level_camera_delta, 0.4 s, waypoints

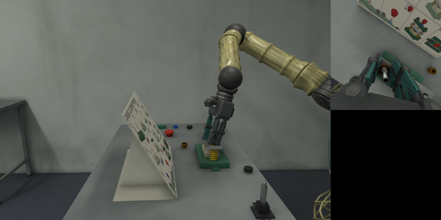R 167 325 936, -29 95 -10, -32 1 95, 30. Camera 439, 0 22 97, 100 2 0

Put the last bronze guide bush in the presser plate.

R500488499500500500516
